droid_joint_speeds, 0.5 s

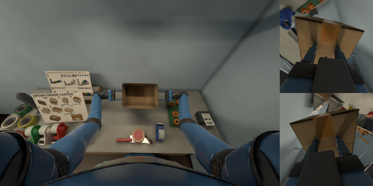R joints 17 31 49 86 -107 41, 578 -147 259, 0 100 -1, -79 -1 -61, 60. L joints 17 31 49 87 -106 41, 581 143 261, 0 -100 0, 79 1 61, 60. Torso joints 845. Base. Head 0 52. Camera 106 0 904, 61 0 -79, 0 -100 0

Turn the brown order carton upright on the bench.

[0.00, 0.00, 0.04, -0.23, 0.04, 1.18, 0.36, 0.00, -0.02, 0.07, -0.22, 0.05, 1.18, 0.36, 0.000, 0.000, 0.000, 0.000, 0.00, 0.00]
